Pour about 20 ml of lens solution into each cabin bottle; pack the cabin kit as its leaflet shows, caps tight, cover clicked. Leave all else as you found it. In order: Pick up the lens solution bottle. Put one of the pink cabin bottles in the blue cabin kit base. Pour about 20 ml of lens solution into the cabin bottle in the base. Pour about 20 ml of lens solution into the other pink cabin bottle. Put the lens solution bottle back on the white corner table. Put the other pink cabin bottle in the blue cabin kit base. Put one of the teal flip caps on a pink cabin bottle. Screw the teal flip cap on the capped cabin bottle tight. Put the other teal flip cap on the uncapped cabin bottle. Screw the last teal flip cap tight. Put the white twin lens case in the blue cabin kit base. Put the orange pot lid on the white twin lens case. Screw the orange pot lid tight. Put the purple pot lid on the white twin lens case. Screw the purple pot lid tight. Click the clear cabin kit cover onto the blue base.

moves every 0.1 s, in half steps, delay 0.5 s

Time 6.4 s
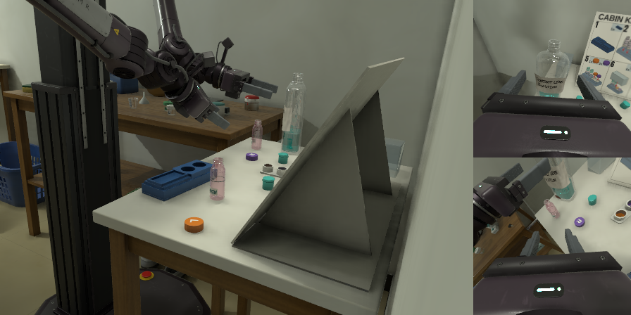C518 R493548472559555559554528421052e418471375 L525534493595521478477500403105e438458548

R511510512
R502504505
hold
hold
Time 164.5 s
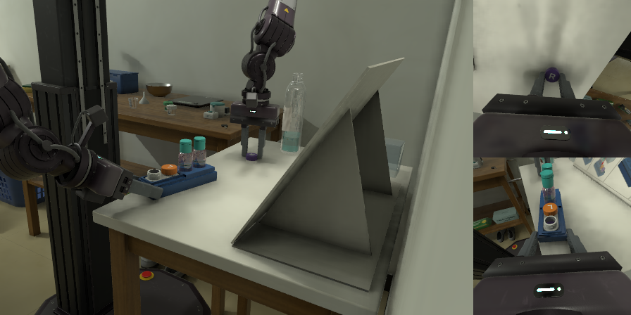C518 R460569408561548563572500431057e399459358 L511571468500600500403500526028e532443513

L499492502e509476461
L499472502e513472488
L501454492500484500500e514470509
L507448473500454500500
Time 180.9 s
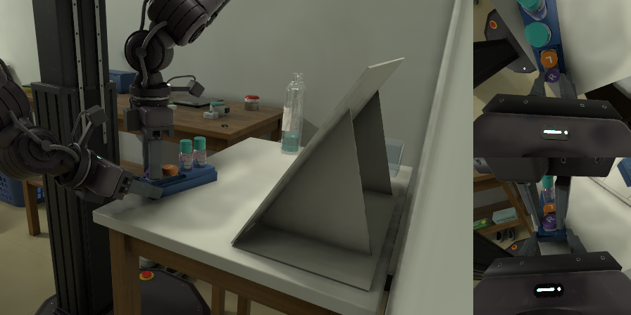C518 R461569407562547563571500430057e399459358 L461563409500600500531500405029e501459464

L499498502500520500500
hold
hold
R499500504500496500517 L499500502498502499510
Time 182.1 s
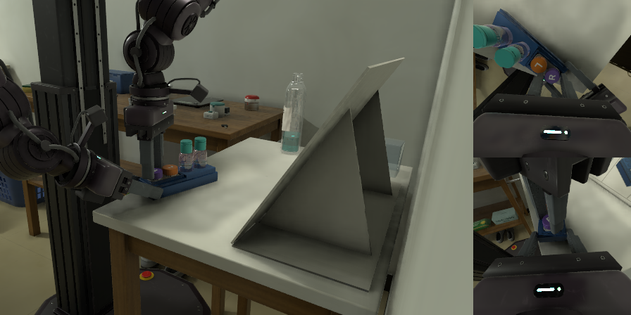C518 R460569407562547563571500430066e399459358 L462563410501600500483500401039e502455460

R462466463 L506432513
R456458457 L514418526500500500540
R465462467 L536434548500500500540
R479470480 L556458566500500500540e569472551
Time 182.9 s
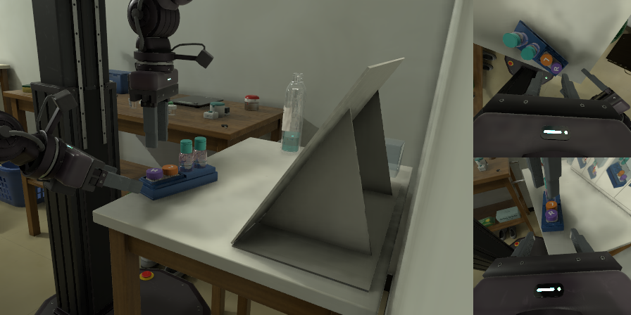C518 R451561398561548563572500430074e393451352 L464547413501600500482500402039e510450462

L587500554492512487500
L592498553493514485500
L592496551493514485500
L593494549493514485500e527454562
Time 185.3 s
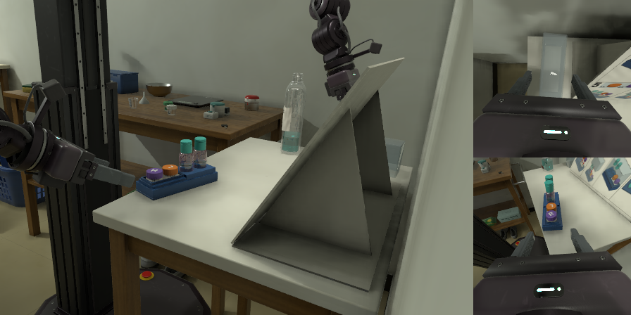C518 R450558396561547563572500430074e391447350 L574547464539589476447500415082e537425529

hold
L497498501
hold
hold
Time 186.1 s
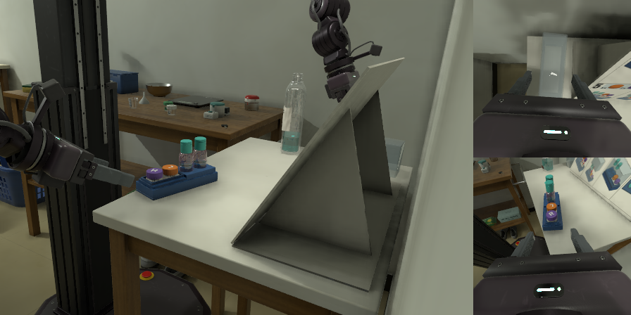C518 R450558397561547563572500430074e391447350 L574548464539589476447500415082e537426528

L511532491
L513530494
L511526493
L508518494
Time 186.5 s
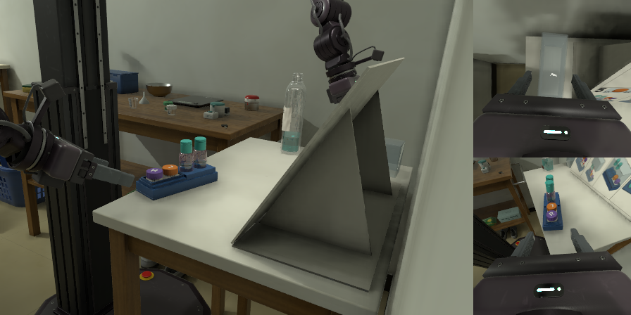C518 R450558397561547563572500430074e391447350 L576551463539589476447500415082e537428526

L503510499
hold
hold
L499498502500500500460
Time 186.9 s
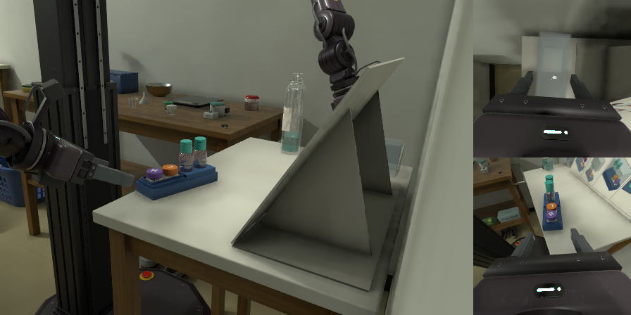C518 R450558397561547563572500430074e391447350 L579559460539589476447500415076e536435518

L500498500500500500460
L498498499500500500460
hold
L499498502500500500460
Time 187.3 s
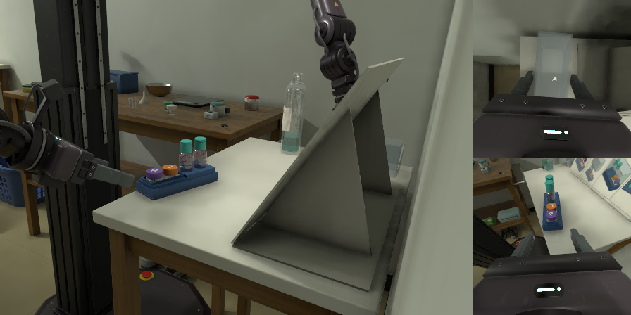C518 R450558397561547563572500430074e391447350 L580561460539589476447500415076e536436517

L499498502500500500490
L499498502500500500490
L499498502500500500490
hold
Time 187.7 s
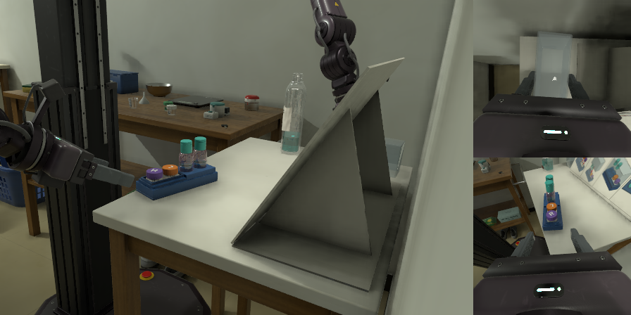C518 R450558397561547563572500430074e391447350 L580561460539589476447500415058e536436517

hold
hold
hold
hold
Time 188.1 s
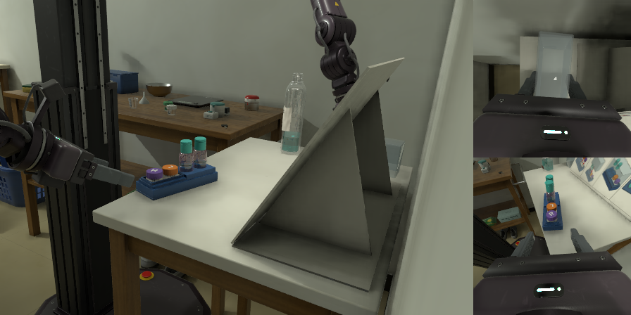C518 R450558397561547563572500430074e391447350 L580561460539589476447500415058e536436517

hold
Le490514511
Le481526525
L497500503e478528526
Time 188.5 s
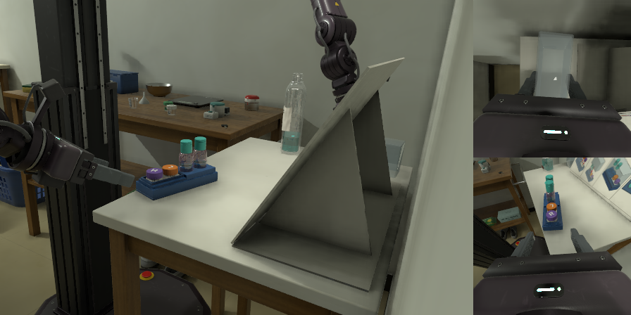C518 R450558397561547563572500430074e391447350 L580561460539589476447500415058e536436517

Le477528524
Le478526520
Le477526517
Le476526515
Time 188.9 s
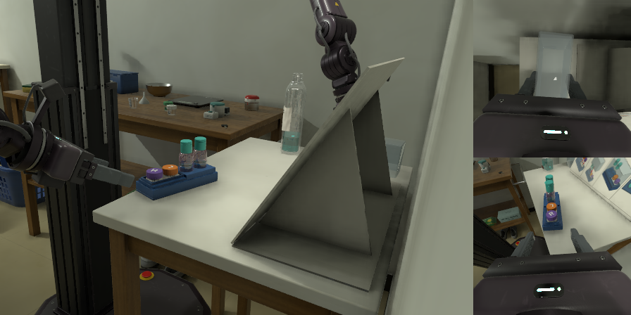C518 R450558396561547563572500430074e391447350 L580561460539589477447500415058e534439520

Le475526512
Le475528512
Le473528510
Le472528507
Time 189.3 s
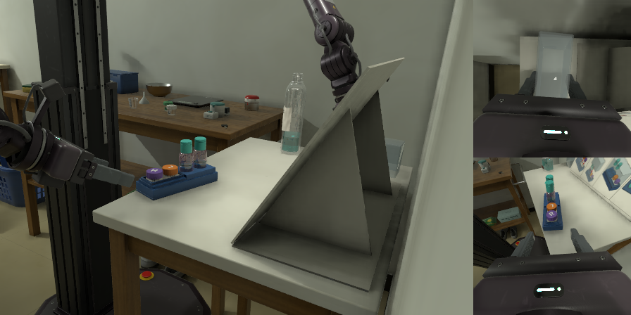C518 R450558397561547563572500430074e391447350 L580561460539589476447500415058e530443524

Le471528505
Le470528502
Le470528500
Le468528500
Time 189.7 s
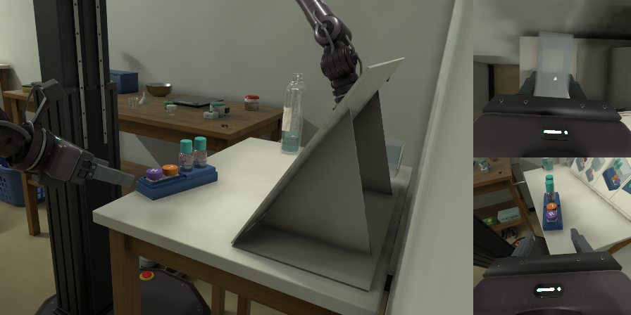C518 R450558397561547563572500430074e391447350 L580561460539589476447500415058e523451528

Le467530497
L500498500e467530493
Le465528490
Le464528488
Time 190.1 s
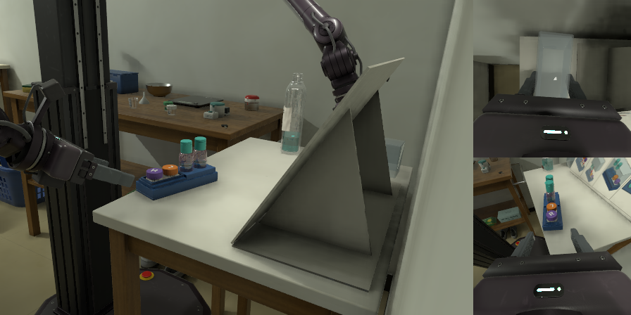C518 R450558397561547563572500430074e391447350 L580561460539589476447500415058e516457530

L497492501e469522491
L499470504e483508507
L497444503498496499500e492496523
L490420505500486500500e489492532
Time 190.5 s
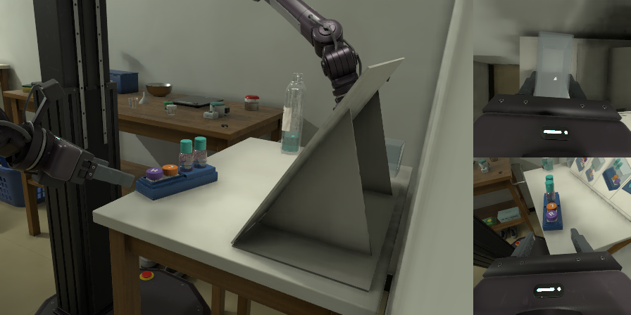C518 R450558397561547563572500430074e391447350 L580561460539589476447500415058e510462530

L476408509500476500500
L453414513500470500500
L429428516500466500500
L411448513500466500500
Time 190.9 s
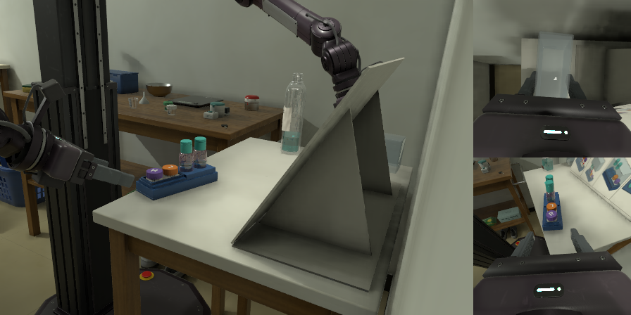C518 R450558397561547563572500430074e391447350 L579555460539589477449500414058e503465532

L400466508500466500500
L394482499500466500500
L391492492500466500500
L393498486500466500500
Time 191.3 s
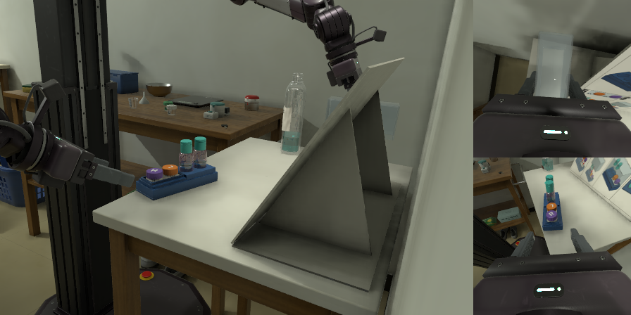C518 R450558397561547563572500430074e391447350 L570536463543589486468500405058e497464541

L395500480499466502500
L395502474499466502500
L397504468500466500500
L398504465502468501500
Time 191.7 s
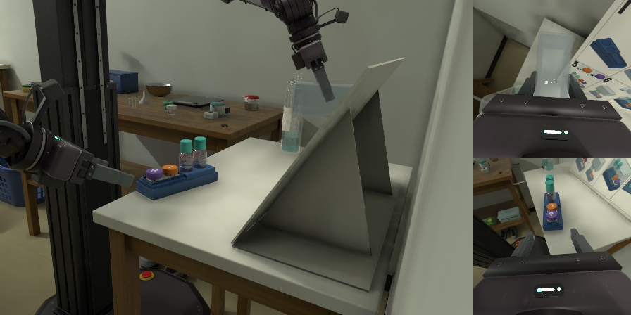C518 R450558397561547563572500430074e391447350 L547531463546589497494500400058e492462547

L399504456501468503500
L401502451499466502500
L405502446500466500500
L408502443500468500500
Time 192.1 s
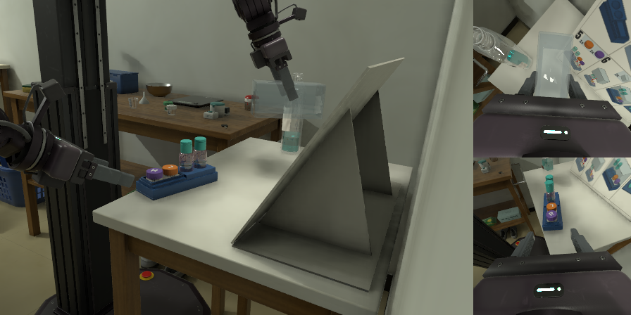C518 R450558397561547563572500430074e391447350 L524531457545589509520499402058e503461540

L412500438500468500500
L417500435499468502500
L420500432499468502500
L425502430500474500500e454508400
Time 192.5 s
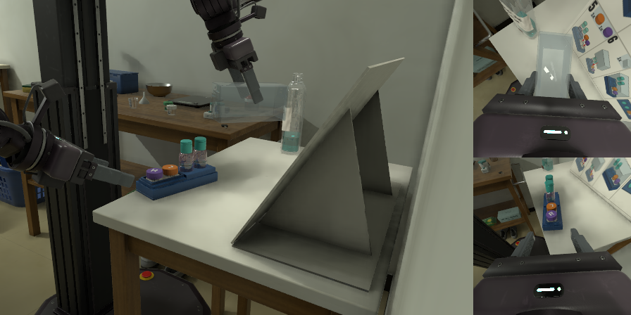C518 R450558396561547563572500430074e391447350 L502532446541589520545500411058e503469521

L436506435500482500500e463498407
L459512454e470496441
L478516478
L492510493497500501500
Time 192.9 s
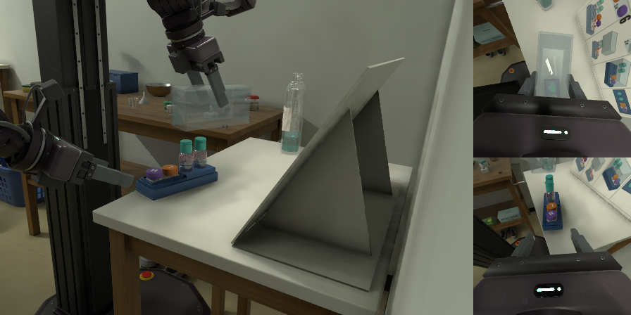C518 R450558396561547563572500430074e391447350 L483533432534589530566501425058e492475500

L496504499
hold
hold
hold
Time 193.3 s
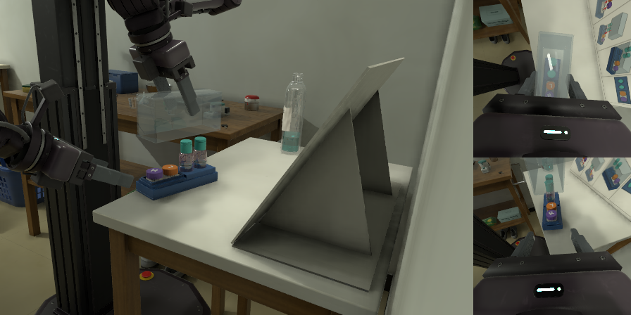C518 R450558396561547563572500430074e391447350 L474535421532589534572501430058e486475487

hold
hold
L502516505500502500500
L505536504501504498500
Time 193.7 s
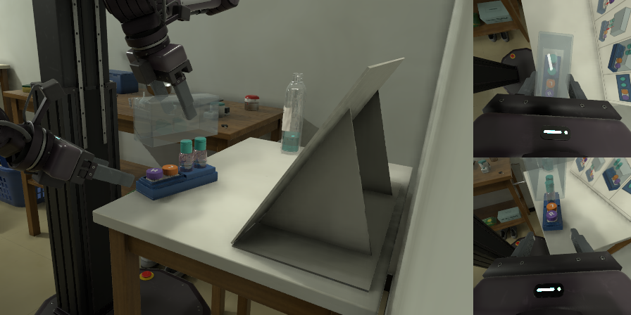C518 R450558397561547563572500430074e391447350 L473536420531589533572501431058e485475486

L501552503499504497500
L499556502498502499500
L499548502
L499534502
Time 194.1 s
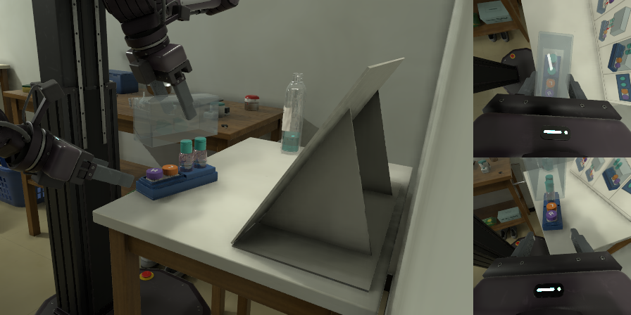C518 R450558396561547563572500430074e391447350 L473538420531589533571501430058e484475486

L499520502
L499508502
hold
hold
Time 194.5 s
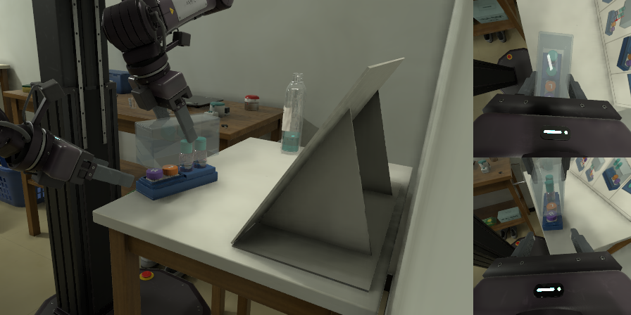C518 R450558396561547563572500430074e391447350 L474548420533589532570500429058e481476485

hold
hold
hold
hold
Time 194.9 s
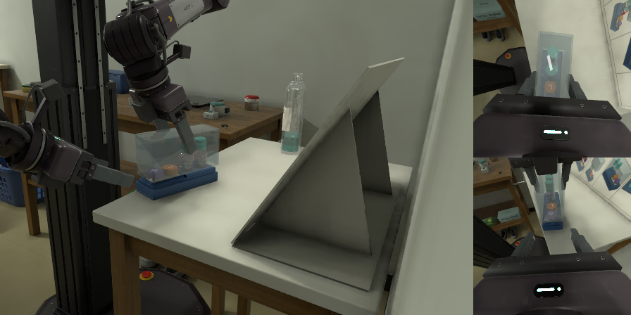C518 R450558396561547563572500430074e391447350 L474552420533589532570500429058e479476485

hold
hold
hold
hold
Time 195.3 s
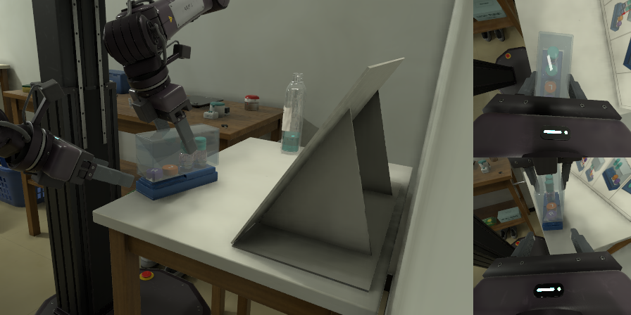C518 R450558396561547563572500430074e391447350 L474552420533589532570500429058e479476485

L497502503
L497504503499498502500
L497506501
L499506502500500500500
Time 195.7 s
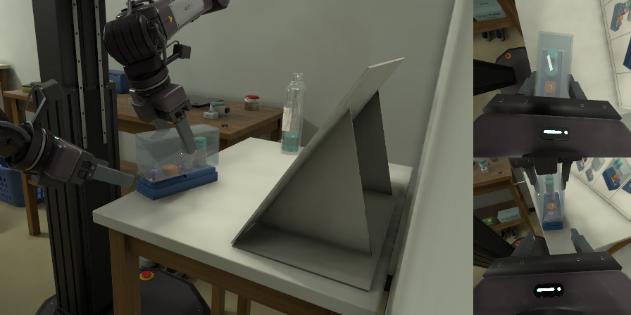C518 R450558396561547563572500430074e391447350 L474552420533589532570500429058e479476485

L499510502
L499512502
L499510504
L499508502
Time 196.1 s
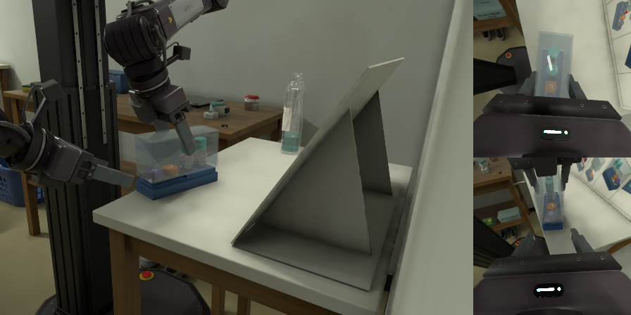C518 R450558396561547563572500430074e391447350 L473553420531589532571500429058e478476485

hold
L501504503
hold
hold
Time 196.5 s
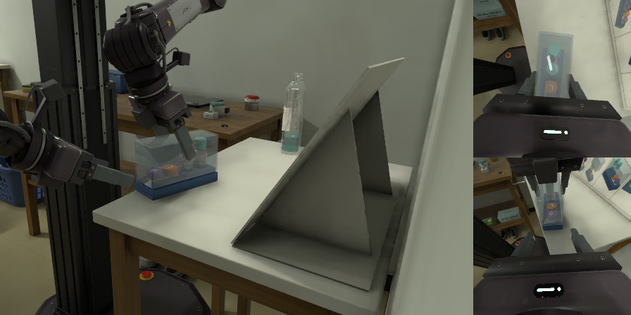C518 R450558396561547563572500430074e391447350 L473556420532589532571500429058e477476484

hold
R499498502
hold
hold
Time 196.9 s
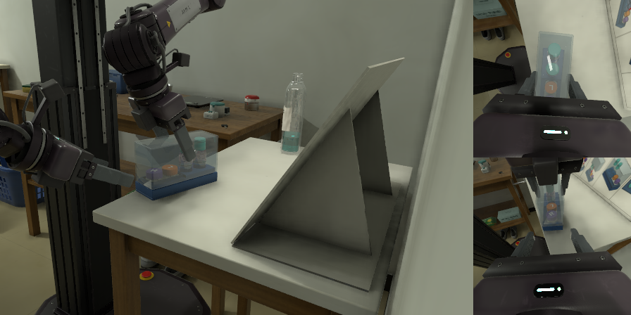C518 R450558397561547563572500430074e391447350 L473556420532589532571500429058e477476483

hold
R499498502
Re498500495 Le502510501
R499498502e493502489 L501502504e507520505
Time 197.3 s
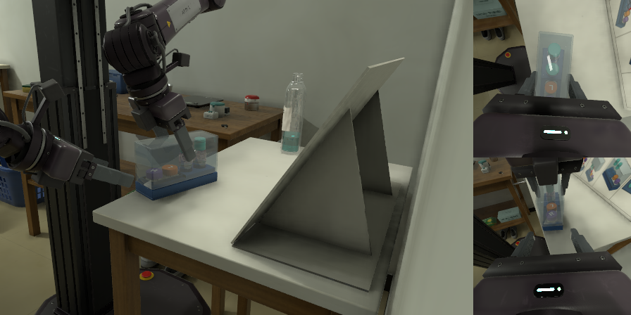C518 R450558396561547563572500430074e391447350 L473556420532589532571500429058e477476484

Re490504486 Le511528506
Re488504485 Le511532506
Re490506486 Le513534506
Re489506488 Le511532504
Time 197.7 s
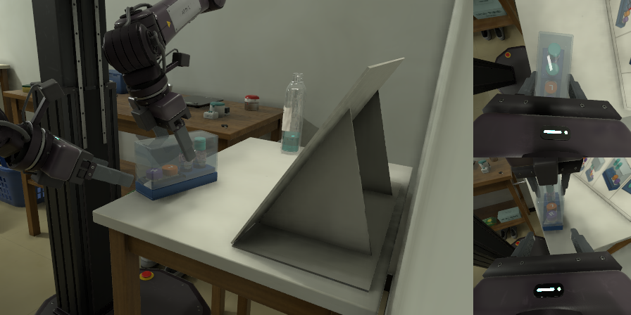C518 R450558396561547563572500430074e391447349 L473556420532589532571500429058e477477484

Re491506490 L501504504e508528503
Re494506494 Le506522502
R499500502
hold
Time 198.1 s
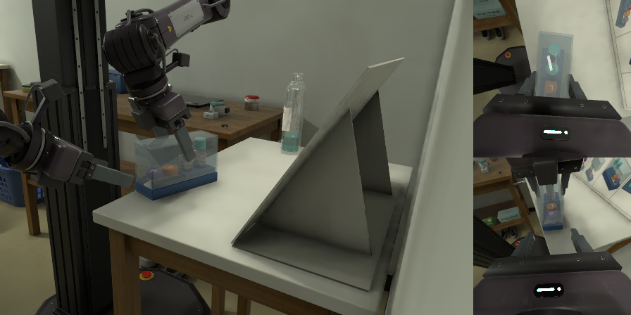C518 R450558396561547563572500430074e389448346 L473556420532589532571500429058e480483485

hold
hold
L501508504
L501512504
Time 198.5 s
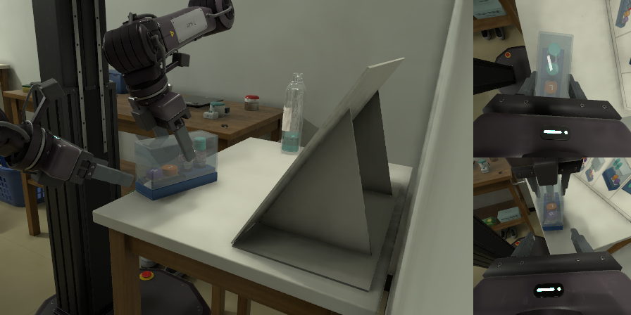C518 R450558396561547563572500430074e387449345 L473556420532589532571500429058e482488485

L501518504
L501524504
L501526504
L501530504
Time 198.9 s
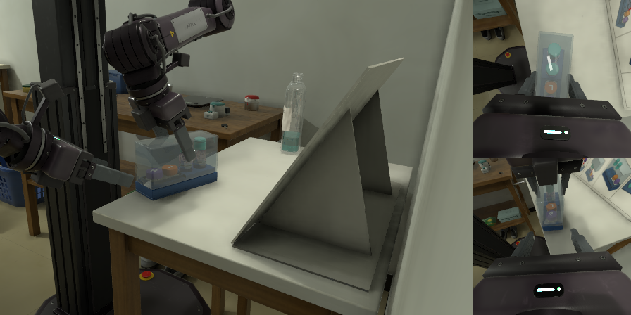C518 R450558396561547563572500430074e387449345 L473556420532589532571500429058e482488486

hold
hold
L501520504
L501510504
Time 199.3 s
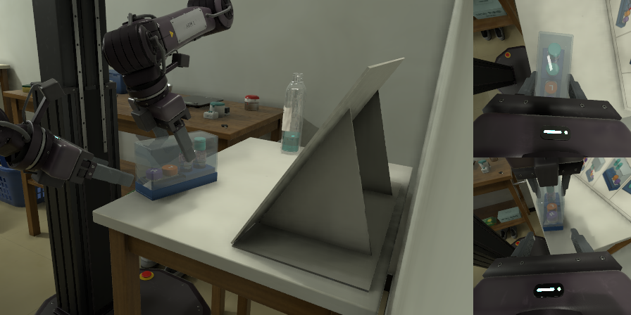C518 R450558397561547563572500430074e387449345 L473556420532589533571500429058e481487485

L501500504
L501492504
L501488504
hold
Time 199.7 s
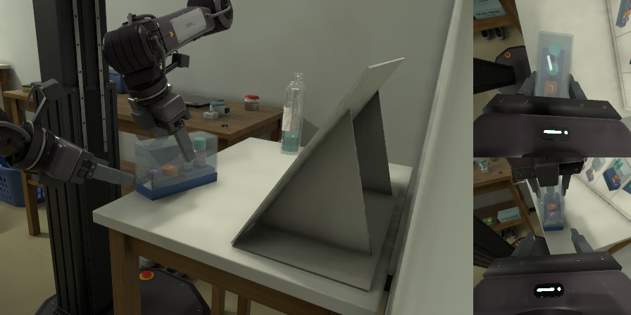C518 R450558397561547563572500430074e387449345 L473556420532589532571500429058e481488485

L499494504
L499496504
hold
hold
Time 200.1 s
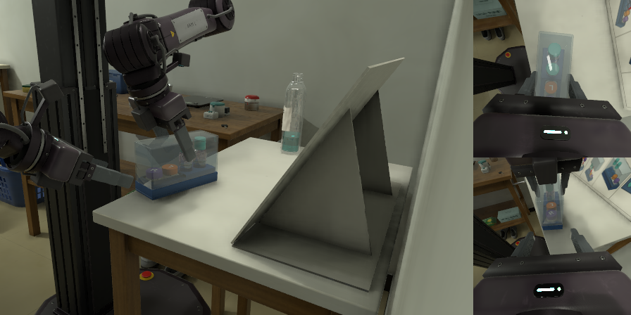C518 R450558396561547563572500430074e387449345 L473555420532589532571500429058e482488486

hold
L499502502
L499504502
L499506502
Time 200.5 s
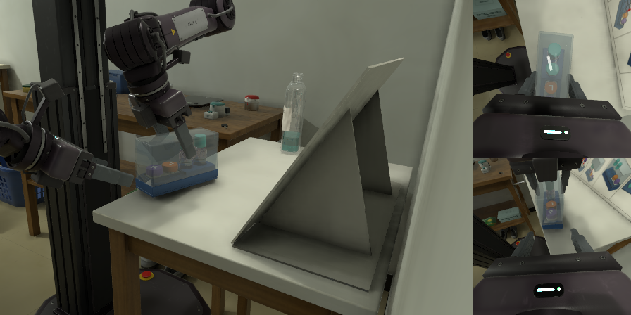C518 R450558396561547563572500430074e387449345 L473554420532589532571500429058e483488486

L499506502500500500523
hold
R497498501 L499498502
R493492495 L499484504496500505500
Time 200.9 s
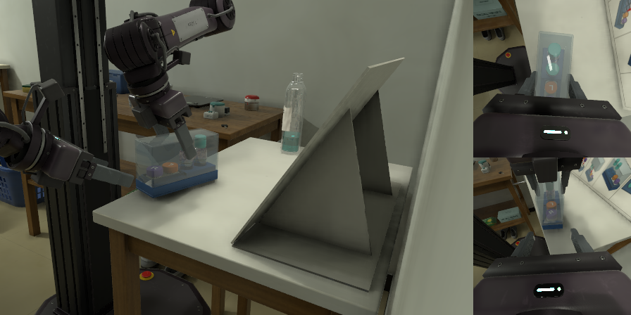C518 R450558396561547563572500430074e387449345 L473555420532589532571500429058e482488486

R487484489 L501466504490500511500
R481476483 L502450505484500516500
R477470479 L504438508481500519500
R476470477 L506432513478500520500
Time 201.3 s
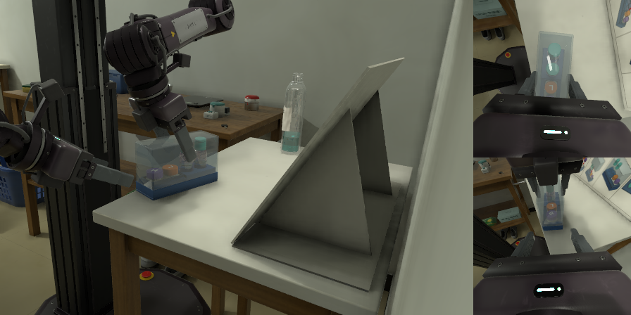C518 R450558396561547563572500430074e387449345 L473556420532589532571500429058e482488486

R477472479 L512432515478500520500
R482478483 L511448512484500516500
R487484489 L506468508492500510500
R491490495 L502484505497500503500
